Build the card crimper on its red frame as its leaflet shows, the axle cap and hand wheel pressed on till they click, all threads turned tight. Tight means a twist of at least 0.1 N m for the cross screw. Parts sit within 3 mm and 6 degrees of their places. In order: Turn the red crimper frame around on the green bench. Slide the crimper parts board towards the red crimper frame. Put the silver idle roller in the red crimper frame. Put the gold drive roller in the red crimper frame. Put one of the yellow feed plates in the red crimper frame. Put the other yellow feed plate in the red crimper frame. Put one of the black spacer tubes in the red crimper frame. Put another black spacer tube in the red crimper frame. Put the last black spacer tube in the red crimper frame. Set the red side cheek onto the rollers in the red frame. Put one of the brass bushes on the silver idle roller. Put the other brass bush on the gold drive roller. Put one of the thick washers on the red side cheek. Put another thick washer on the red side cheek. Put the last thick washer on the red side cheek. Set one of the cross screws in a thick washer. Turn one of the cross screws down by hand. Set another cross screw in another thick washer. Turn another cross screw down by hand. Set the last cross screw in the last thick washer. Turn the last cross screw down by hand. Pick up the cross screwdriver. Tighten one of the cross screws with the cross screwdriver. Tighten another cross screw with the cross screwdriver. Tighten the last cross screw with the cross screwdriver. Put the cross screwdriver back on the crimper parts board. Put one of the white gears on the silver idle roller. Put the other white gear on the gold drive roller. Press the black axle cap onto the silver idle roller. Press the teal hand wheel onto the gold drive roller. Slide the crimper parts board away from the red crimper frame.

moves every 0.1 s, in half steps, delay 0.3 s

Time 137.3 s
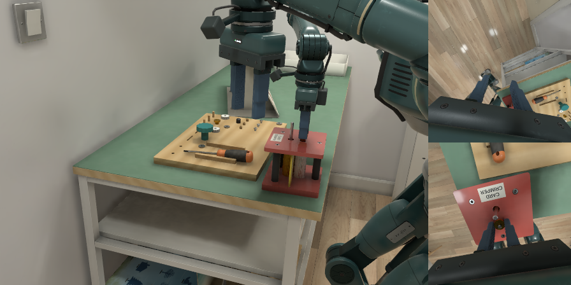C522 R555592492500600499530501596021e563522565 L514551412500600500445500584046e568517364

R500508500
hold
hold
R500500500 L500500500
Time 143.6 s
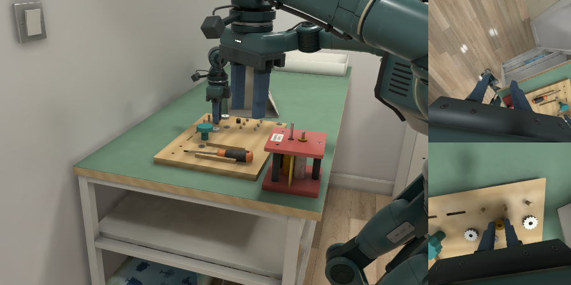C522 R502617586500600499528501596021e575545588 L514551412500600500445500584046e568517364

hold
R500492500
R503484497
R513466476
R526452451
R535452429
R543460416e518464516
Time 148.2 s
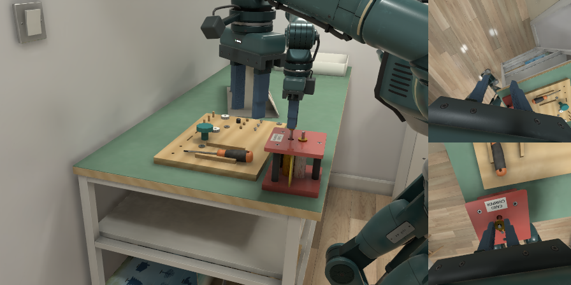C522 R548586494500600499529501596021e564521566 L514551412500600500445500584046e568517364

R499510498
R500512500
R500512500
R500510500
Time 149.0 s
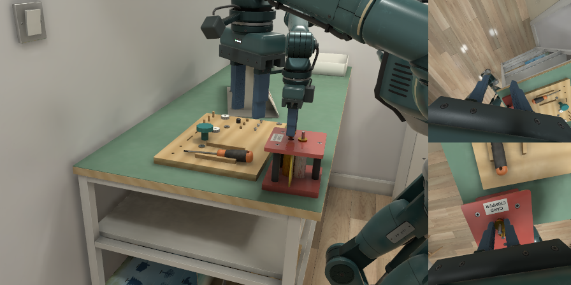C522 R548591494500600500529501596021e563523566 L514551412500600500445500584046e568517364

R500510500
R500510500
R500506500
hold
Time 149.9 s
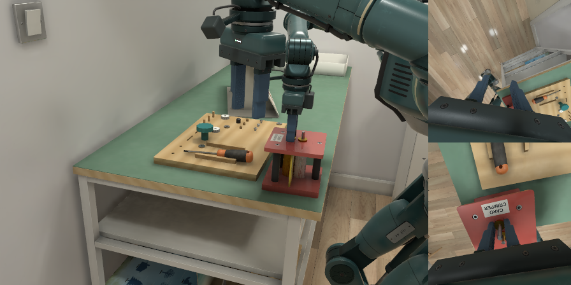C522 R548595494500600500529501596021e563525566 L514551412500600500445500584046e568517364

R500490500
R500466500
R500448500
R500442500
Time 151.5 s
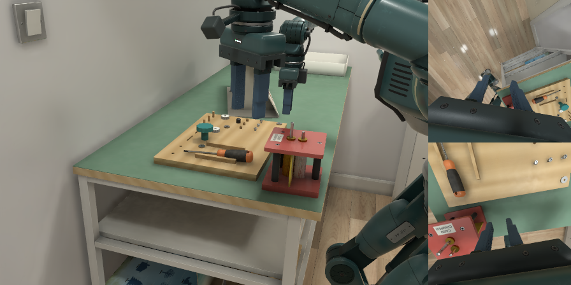C522 R551590534500600499529501596029e586526596 L514551412500600500445500584046e568517364

R507534600e575522534
R507532600
R507532600500498500500
R507532600
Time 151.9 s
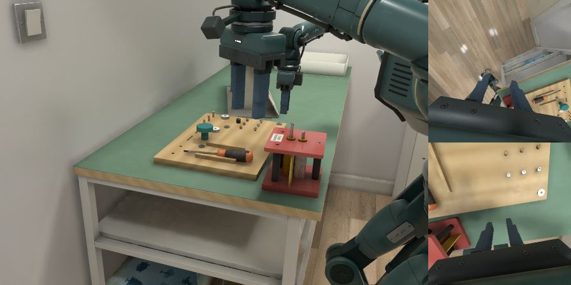C522 R553597556500600500529500596029e604532607 L514551412500600500445500584046e568517364

R506536594
R506544579
R506542555
R502526523
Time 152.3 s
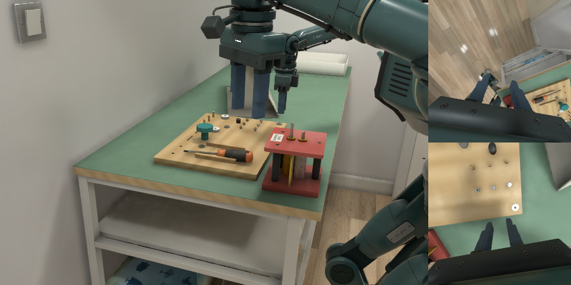C522 R555604578500600499528501596029e619537612 L514551412500600500445500584046e568517364

R500510504
R499502498
hold
hold
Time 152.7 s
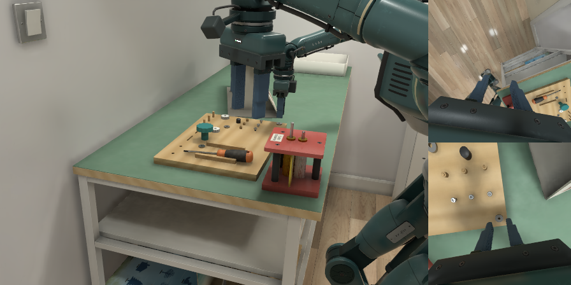C522 R555612587500600499528501596029e624540613 L514551412500600500445500584046e568517364

R497524499
R497544499
R500540500
R500520500
R500506500
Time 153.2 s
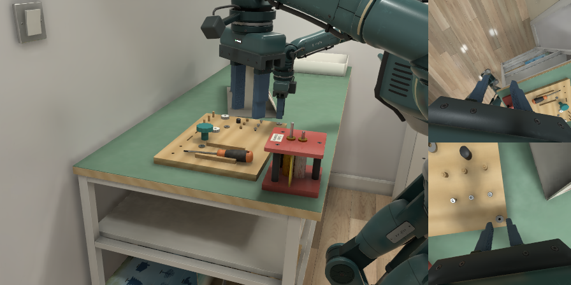C522 R555614587500600500528500596029e623540613 L514551412500600500445500584046e568517364

hold
R500502500500500500483
hold
hold
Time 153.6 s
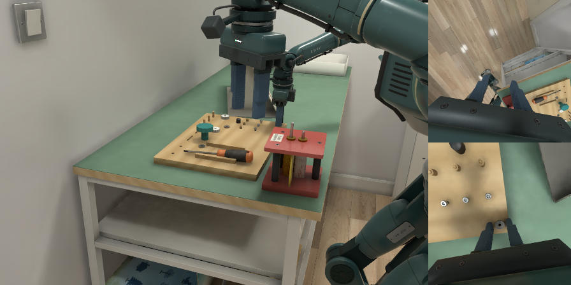C522 R555619587500600500528500596028e622541613 L514551412500600500445500584046e568517364

hold
hold
R500502500500500500493
hold
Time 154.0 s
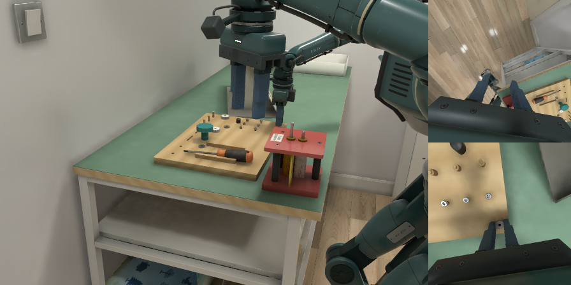C522 R555619587500600500528500596018e622541613 L514551412500600500445500584046e568517364

hold
R500494500
R500486496
R504466471e499486498
R510452440
R511452414
R514462401
R514466397e448482487
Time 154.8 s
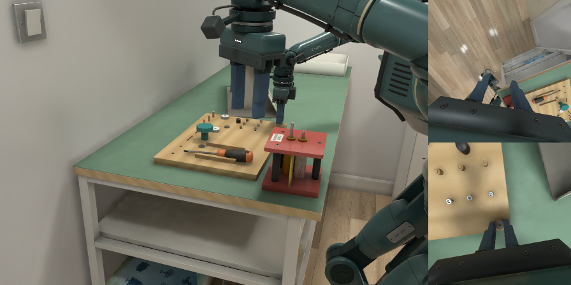C522 R556615584499600500528500596018e622540613 L514551412500600500445500584046e568517364

R515468394e440478484
R515468394499502498500e429476476
R514466392
R515466394
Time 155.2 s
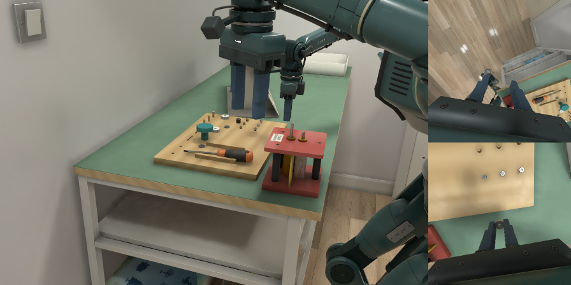C522 R558606564499600500528500596018e614537611 L514551412500600500445500584046e568517364

R515466394
R515468394
R514470392
R514474392498502501500e417470421
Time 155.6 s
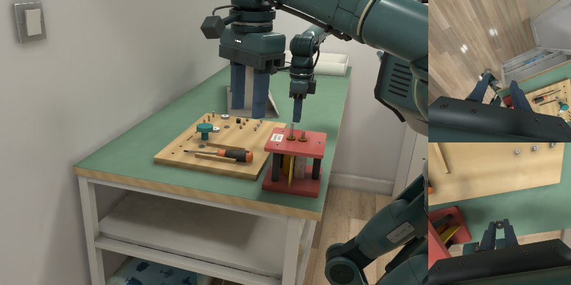C522 R561599541500600500529500596018e598532605 L514551412500600500445500584046e568517364

R514478392e423468410
R513484390
R514492392
R514504401
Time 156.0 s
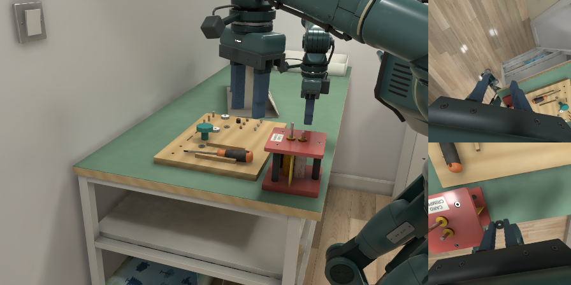C522 R564592517500600500529500596018e579526590 L514551412500600500445500584046e568517364

R510516416
R505518454
R502514486
hold
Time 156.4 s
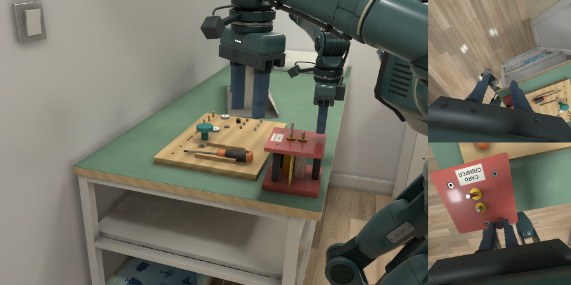C522 R567591494500600500529500596018e564522568 L514551412500600500445500584046e568517364

hold
hold
hold
R496502502
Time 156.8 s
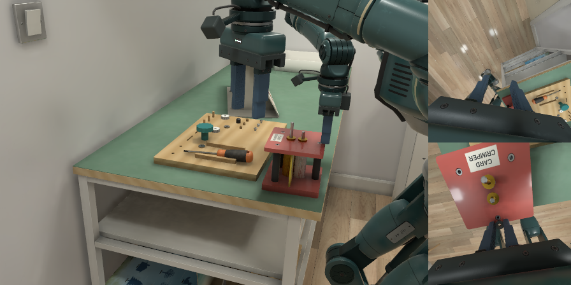C522 R568594488500600499529501596018e561524561 L514551412500600500445500584046e568517364

R492502502
R490502502
R490502502
R490504502
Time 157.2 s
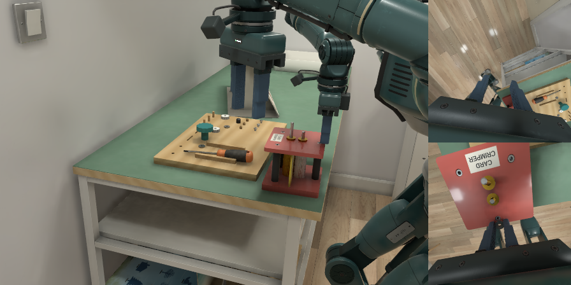C522 R568594488500600499529501596018e561524561 L514551412500600500445500584046e568517364

R490504502
R494504501
R498506501
hold
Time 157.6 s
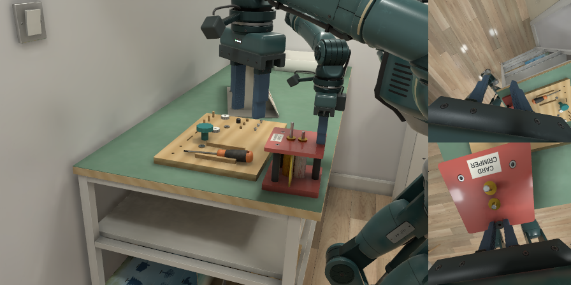C522 R565594489500600499529501596018e562525562 L514551412500600500445500584046e568517364

R500500500
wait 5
R500500500500500500511
R502500499
hold
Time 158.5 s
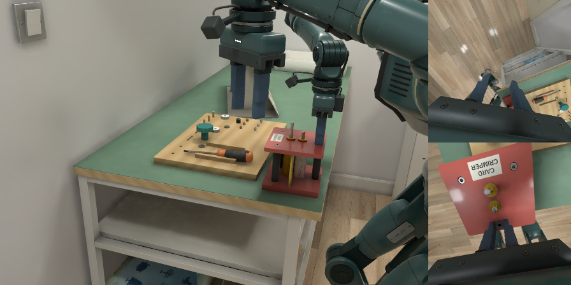C522 R565595489500600499529501596018e561525562 L514551412500600500445500584046e568517364

hold
hold
R500494500
R500486500
R495468509
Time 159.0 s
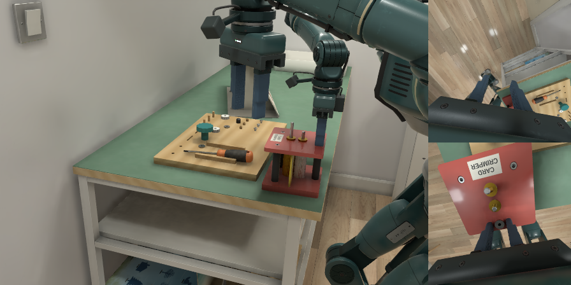C522 R565595489500600499529501596029e561525562 L514551412500600500445500584046e568517364

R486446522
R471450547
R454476572
R444498588
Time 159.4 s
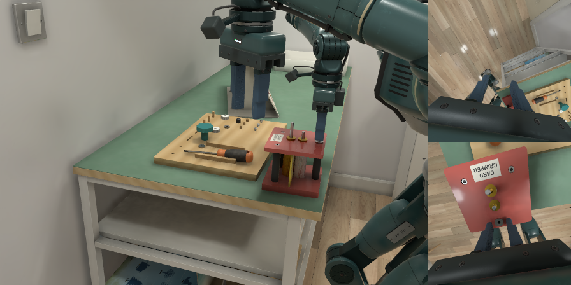C522 R564590490500600499529501596029e562523563 L514551412500600500445500584046e568517364

R444510592502500499500
R444518592
R445524590
R445528590
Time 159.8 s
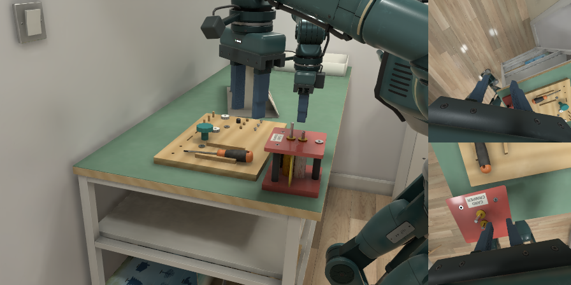C522 R554585506500600499529501596029e569523577 L514551412500600500445500584046e568517364

R445528590
R445528590
R445528590
R445528587500498500500e520514519
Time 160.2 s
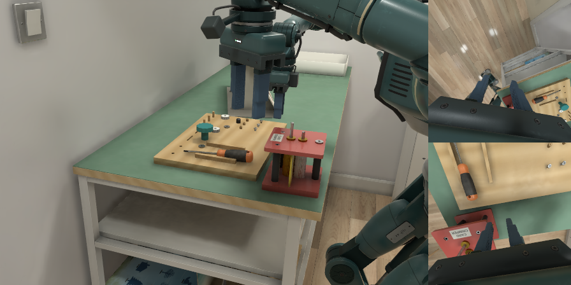C522 R542590526500600500529500596029e578528590 L514551412500600500445500584046e568517364

R444528588e516512515
R444528588e511512510
R445530590
R445528590
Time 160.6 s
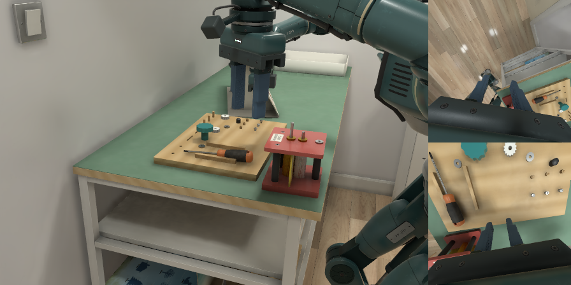C522 R530597545501600499528500596029e584533596 L514551412500600500445500584046e568517364

R444526588
R449534581
R457542569501498502500
R470538545
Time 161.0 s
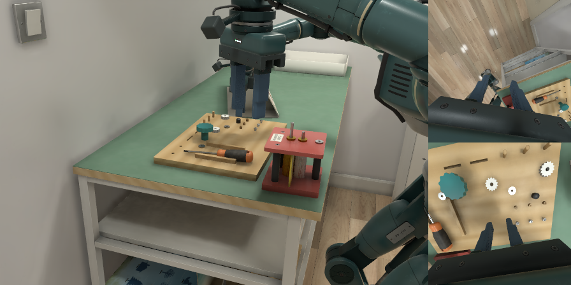C522 R518603565501600499528500596029e585536597 L514551412500600500445500584046e568517364

R486522517
R496510502
hold
hold
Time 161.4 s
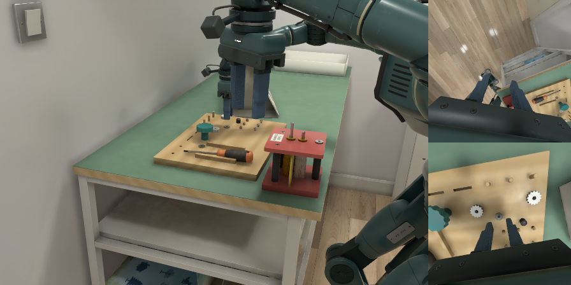C522 R511611578500600499528501596029e582541595 L514551412500600500445500584046e568517364

hold
R499502498
R498524496
R497544497
R497538499
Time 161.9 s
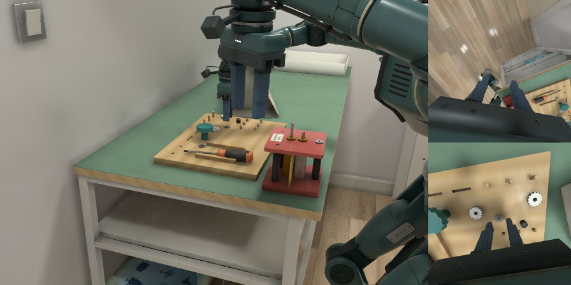C522 R510611578500600500528500596029e582542595 L514551412500600500445500584046e568517364

R499520498
hold
hold
hold
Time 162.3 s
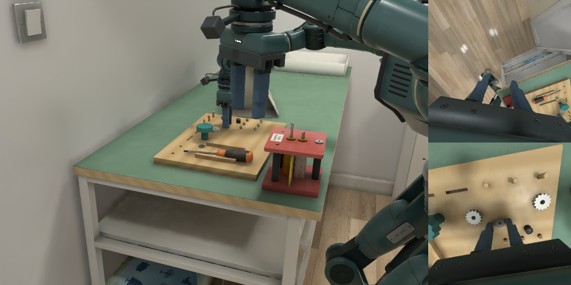C522 R510618577500600500528500596029e581545594 L514551412500600500445500584046e568517364

R501500502500500500482
hold
hold
hold
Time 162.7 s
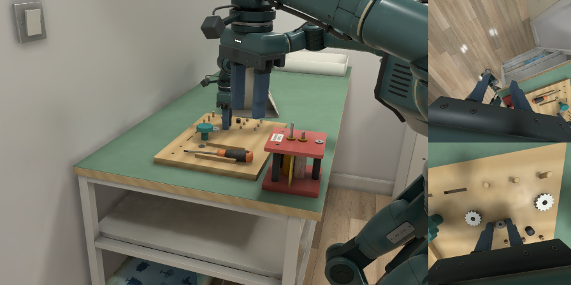C522 R510619577500600500528500596029e581545594 L514551412500600500445500584046e568517364

hold
R500500500500500500492
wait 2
R500494500
R500484496
R508466474
R518452448
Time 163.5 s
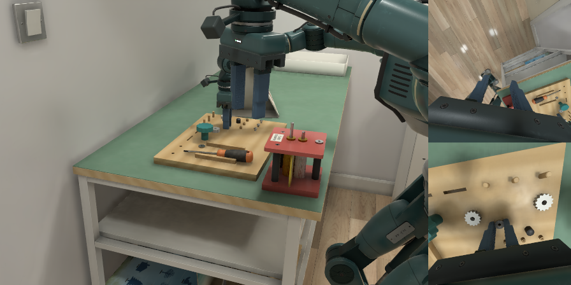C522 R510619578500600500528500596019e581545594 L514551412500600500445500584046e568517364

R525452425500502500500
R531460411
R533466405e491472491
R532464403e483472483
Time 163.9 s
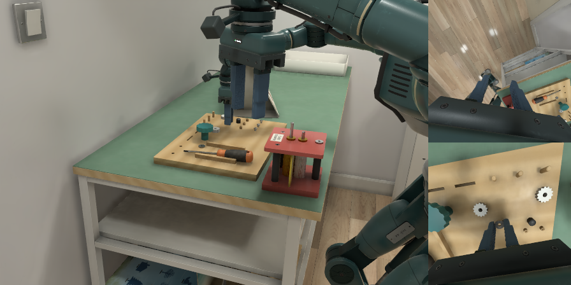C522 R512612572499600500528500596019e582542595 L514551412500600500445500584046e568517364

R532466403
R533466405
R531464406
R533466405
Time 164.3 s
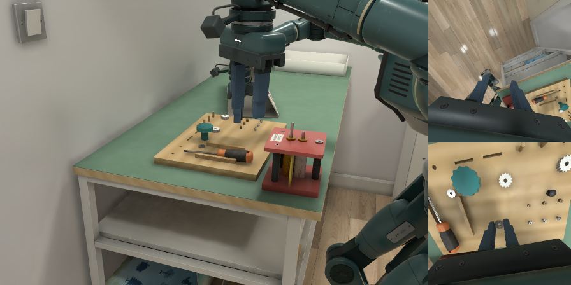C522 R519604552499600500528500596019e580536593 L514551412500600500445500584046e568517364

R532466403500502500500
R531466406
R531466406
R532466403
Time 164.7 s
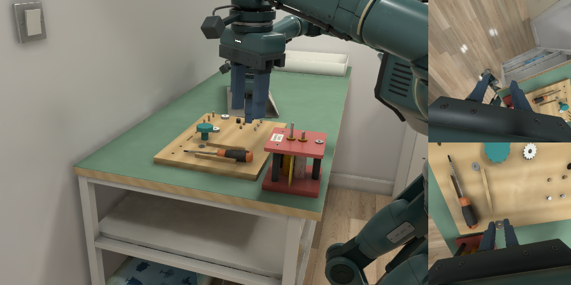C522 R526596531500600500528500596019e575532587 L514551412500600500445500584046e568517364

R533468405
R532474403e471472432
R532484403e472480429
R531496406e474492429
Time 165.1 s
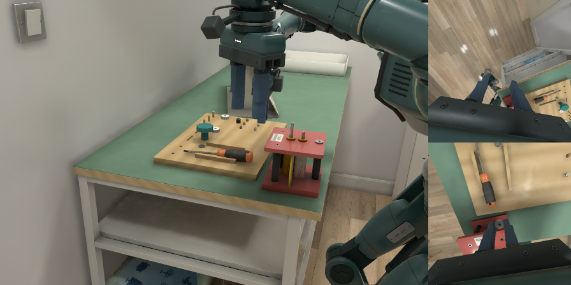C522 R532589510499600500529500596019e567528576 L514551412500600500445500584046e568517364

R524526432
R513548461
R506542484497502499500
R501522497
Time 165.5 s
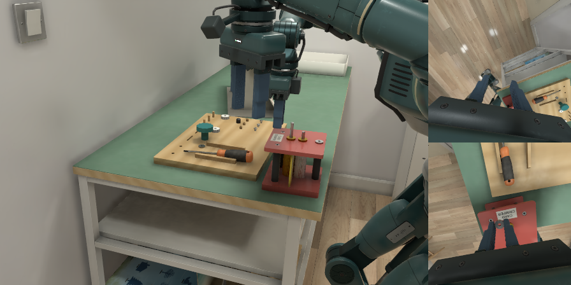C522 R540585489500600500529500596019e561524560 L514551412500600500445500584046e568517364

R500508500
hold
hold
R498500501
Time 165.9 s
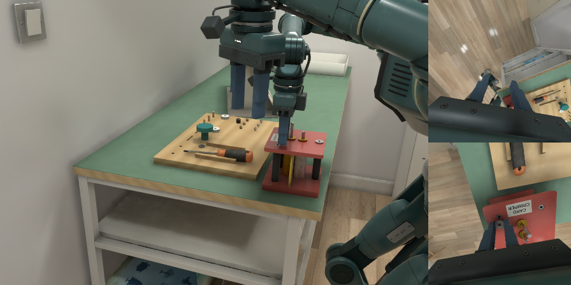C522 R541593484500600499530500595019e559528556 L514551412500600500445500584046e568517364

R496500502
R493502503
R491504504
R491504504
R491502504
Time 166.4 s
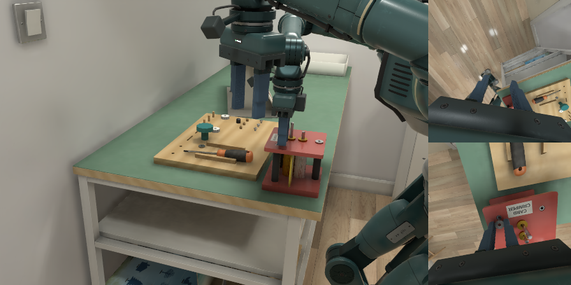C522 R541593484500600499530501595019e559528556 L514551412500600500445500584046e568517364

R491502504
R495506503
R498506501
R500504500
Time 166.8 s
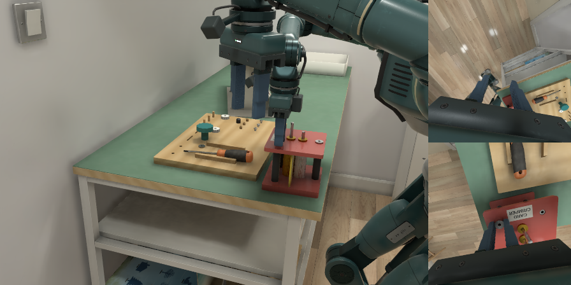C522 R539594485500600499530501595019e559529556 L514551412500600500445500584046e568517364

hold
hold
R500502500500500500510
hold
hold
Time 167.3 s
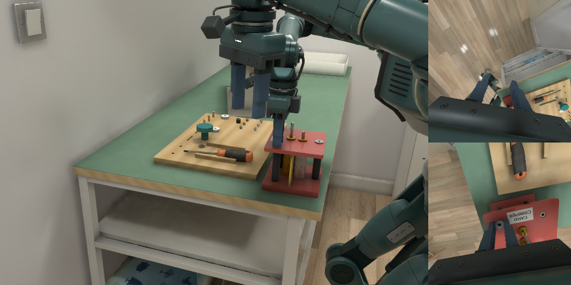C522 R538595485500600499530501595019e559529556 L514551412500600500445500584046e568517364

hold
R500498500
R500490500
R499468503500498500500
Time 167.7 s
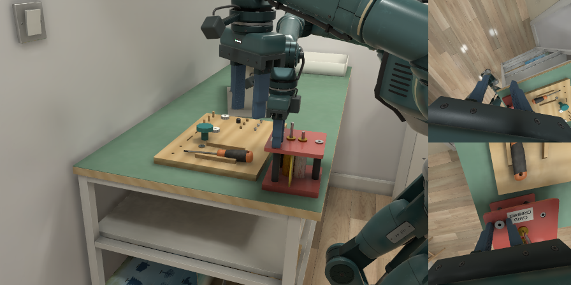C522 R538595485500600499530501595029e559529556 L514551412500600500445500584046e568517364

R494442507501496502500
R480450518501490502500
R464486537502480499500
R450516550502472499500
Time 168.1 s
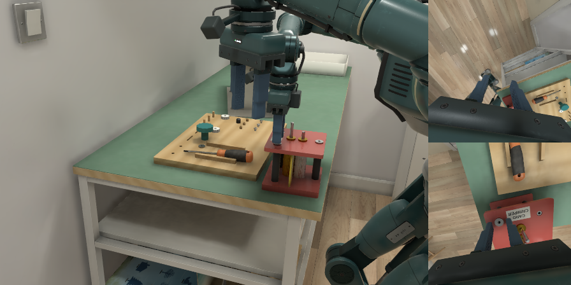C522 R538590486500600500529500596029e559528557 L514551412500600500445500584046e568517364

R443526557500468500500
R442526560500466500500
R442528560500464500500
R442528560500464500500
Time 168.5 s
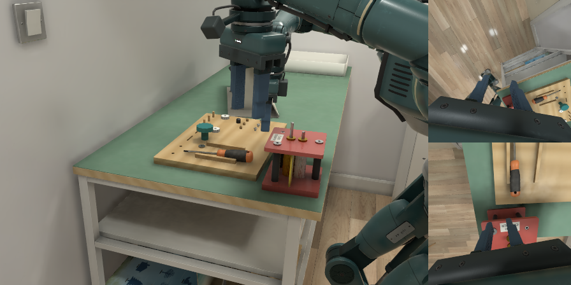C522 R530588494500600501513500599029e561527561 L514551412500600500445500584046e568517364

R442528560500466500500
R440528561501466502500
R440528561500464500500
R440528561500464500500
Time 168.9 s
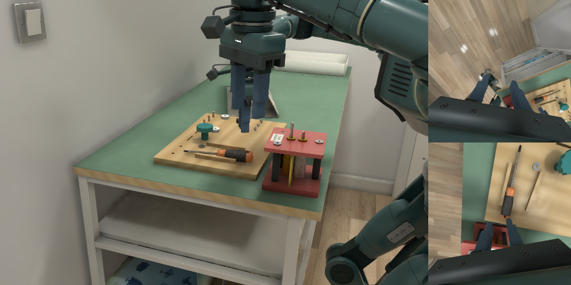C522 R517594507500600500487500599029e562532566 L514551412500600500445500584046e568517364

R442528560500464500500
R441528558501466502500
R439528559501466502500
R447530553501468502500
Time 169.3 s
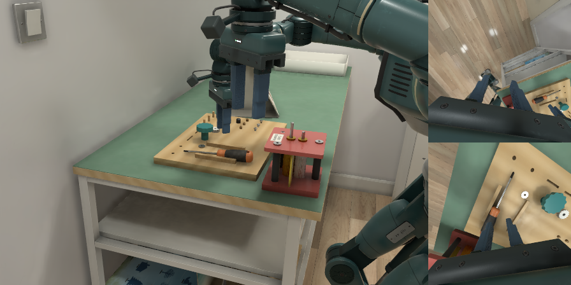C522 R504600521500600500462500592029e562537568 L514551412500600500445500584046e568517364

R459538541500474500500
R474536525500484500500
R487522510
R496510502
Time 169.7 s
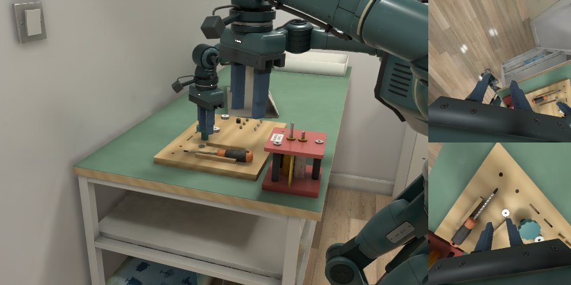C522 R492606533500600500441500580029e560542564 L514551412500600500445500584046e568517364

hold
hold
hold
R502524499
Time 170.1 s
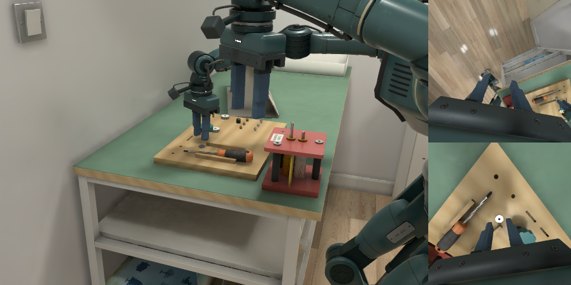C522 R490611535500600500437500578029e559545561 L514551412500600500445500584046e568517364

R502548499
R502542499
R500520500
hold
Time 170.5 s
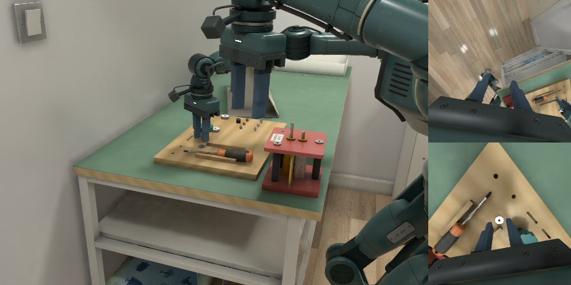C522 R490615535500600500437500578029e559546561 L514551412500600500445500584046e568517364

hold
R500500500500500500482
hold
hold
